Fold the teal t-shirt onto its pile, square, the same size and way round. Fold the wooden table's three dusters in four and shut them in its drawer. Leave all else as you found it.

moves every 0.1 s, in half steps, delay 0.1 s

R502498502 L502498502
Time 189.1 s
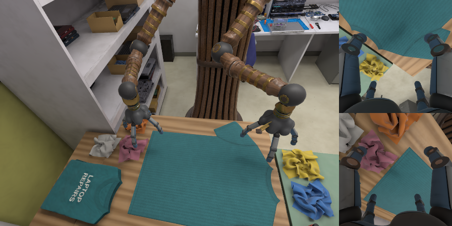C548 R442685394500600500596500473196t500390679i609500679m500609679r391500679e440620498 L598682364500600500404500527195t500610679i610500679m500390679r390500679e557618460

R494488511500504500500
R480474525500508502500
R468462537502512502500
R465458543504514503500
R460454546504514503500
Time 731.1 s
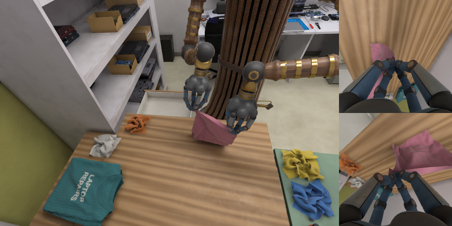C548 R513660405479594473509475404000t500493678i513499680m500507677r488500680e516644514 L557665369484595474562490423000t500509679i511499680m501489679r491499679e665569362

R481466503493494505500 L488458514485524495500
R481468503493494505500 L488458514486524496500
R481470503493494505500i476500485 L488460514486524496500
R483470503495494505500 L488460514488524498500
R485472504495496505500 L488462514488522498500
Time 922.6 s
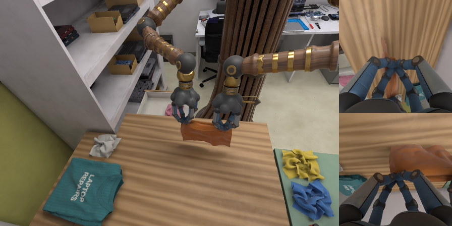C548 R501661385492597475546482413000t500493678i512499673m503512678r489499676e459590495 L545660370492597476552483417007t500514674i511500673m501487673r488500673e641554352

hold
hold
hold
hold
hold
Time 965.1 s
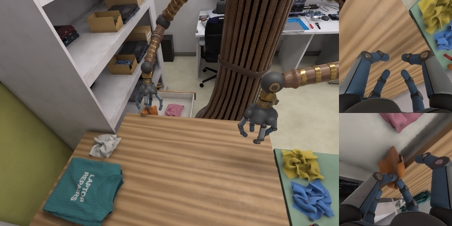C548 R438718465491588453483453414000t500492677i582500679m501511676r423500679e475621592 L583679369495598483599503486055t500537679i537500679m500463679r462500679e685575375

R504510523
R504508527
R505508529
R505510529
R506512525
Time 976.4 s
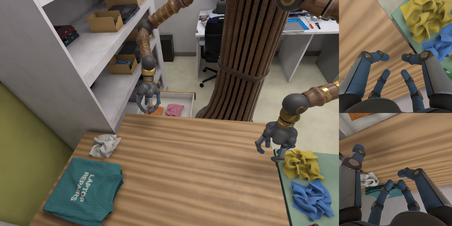C548 R447684425485590460532466411119t500384678i522500679m500523679r478500679e444615557 L602693352495599485600504492055t500537679i537500679m500463679r462500679e699581382

R470510436496488514500 L518492487
R467512438496490512500 L518492489500498500500
R467514440496490512500 L518492487
R466516444496490512500e501490445 L518492487500498500500
R466518448496490512500 L516492488
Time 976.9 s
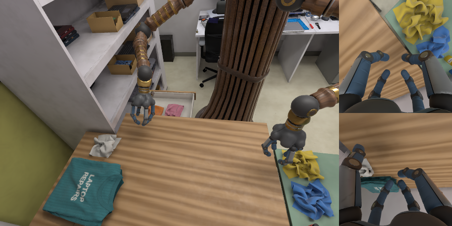C548 R438687406480587456545469416119t500384678i522500679m500523679r478500679e444613541 L607691348495599486600504493055t500537679i537500679m500463679r462500679e702578384

R465520452498490512500 L516492490
R465520456498492510500 L514492490500498500500
R466520460497494508500 L513494492e497488495
R469520467497494508500 L511494494e499486496
R481512483 Le495496495
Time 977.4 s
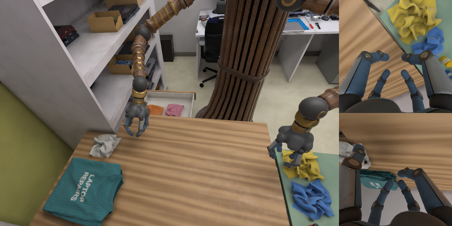C548 R429693392476585453555472421119t500384678i522500679m500523679r478500679e445611527 L611689344495599486600504495055t500537679i537500679m500463679r462500679e704575385

hold
L501498504500500500500
hold
hold
hold
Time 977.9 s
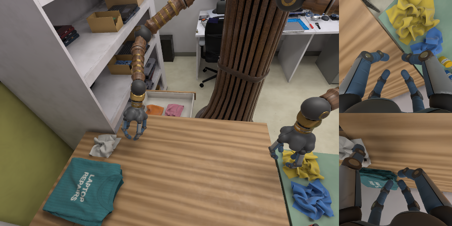C548 R427695389475584452557473422119t500384678i522500679m500523679r478500679e446611525 L612689343495599487600504495055t500537679i537500679m500463679r462500679e704574385

R499500504
hold
R499498504
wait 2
R488502500
R474506496
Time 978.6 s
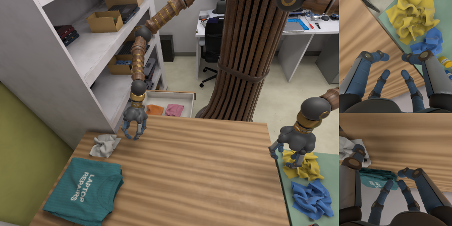C548 R426695389475584452557473422119t500384678i522500679m500523679r478500679e446611525 L612689343495599487600504495055t500537679i537500679m500463679r462500679e704574385

R467510493
R467512493
R466516495500500502500
R466518495
R469522493e508498473
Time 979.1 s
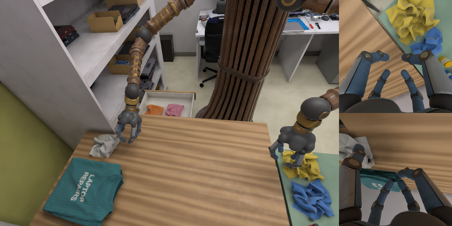C548 R417699387475584452557473422119t500384678i522500679m500523679r478500679e447611521 L612689343495599487600504495055t500537679i537500679m500463679r462500679e704574385

R470524495
R474524496
R478526497
R480528497
R484528497
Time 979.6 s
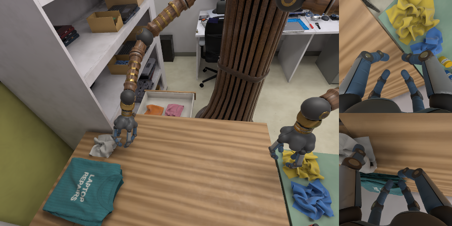C548 R409707384475584452557473422119t500384678i522500679m500523679r478500679e449612515 L612689343495599487600504495055t500537679i537500679m500463679r462500679e704574385

R488526500
R494524501
hold
R499502504
hold
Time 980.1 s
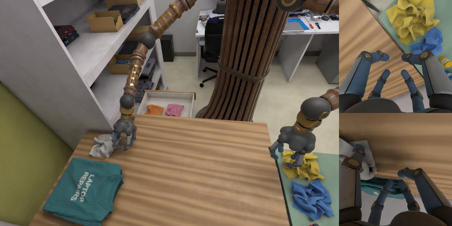C548 R407713384474584452557473422119t500384678i522500679m500523679r478500679e452614511 L612689343495599487600504495055t500537679i537500679m500463679r462500679e704574385

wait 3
R500496502
hold
R502496502
hold
hold
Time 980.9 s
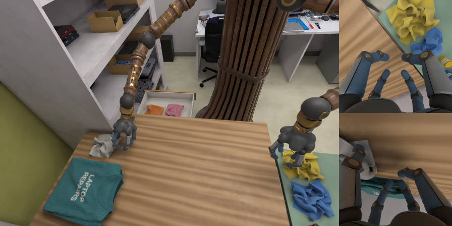C548 R407712384474584452557473422119t500384678i522500679m500523679r478500679e452614511 L612689343495599487600504495055t500537679i537500679m500463679r462500679e704574385

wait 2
R501500504
R501502504
R500504502
R500502502
R502500502
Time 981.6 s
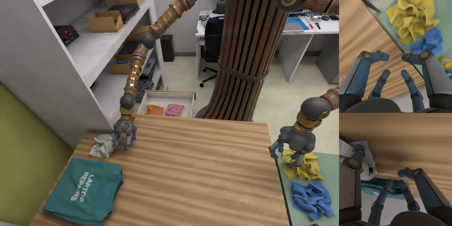C548 R407713384474584452557473422119t500384678i522500679m500523679r478500679e453615511 L612689343495599487600504495055t500537679i537500679m500463679r462500679e704574385

R501500504
R501502504
R501502504
R502502502
R502502502
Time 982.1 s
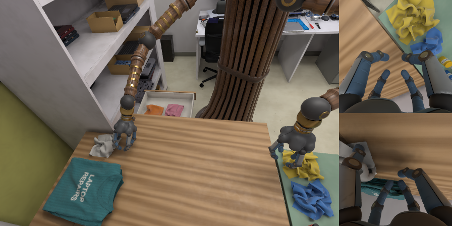C548 R407714384474584452557473422119t500384678i522500679m500523679r478500679e453615511 L612689343495599487600504495055t500537679i537500679m500463679r462500679e704574385

R502502502
hold
hold
R499500504
R499502504
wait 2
